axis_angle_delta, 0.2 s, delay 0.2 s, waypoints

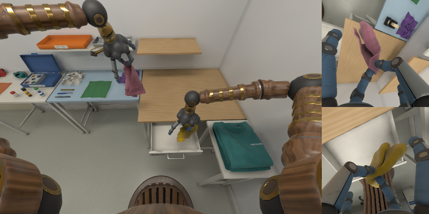R 508 -168 918, -5 -2 -100, -92 -40 5, 5, tips 0 -16 175, 115 0 177, -1 10 172, -116 0 177. L 743 203 1263, 36 -12 -93, 35 94 1, 0, tips 0 11 176, 116 0 177, 1 -9 175, -115 0 177. Base. Head 0 52. Camera 113 0 1659, 61 0 -79, 0 -100 0

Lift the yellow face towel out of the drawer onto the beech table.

right position: 0.0 0.1 0.3; rotation: -0.18 0.98 0.11 0.1; gripper: 0.0; thumb: 0.0 1.9 -1.3; index: 0.0 0.0 0.0; middle: 0.0 -2.4 -1.8; ring: 0.0 0.0 -0.1
left position: 0.0 0.0 0.0; gripper: 0.1; thumb: 0.0 -2.0 -1.5; index: 0.0 0.0 0.0; middle: -0.1 2.9 -2.3; ring: 0.0 0.0 0.0
base: 0.0 0.0 0.0
head: 0.1 0.0
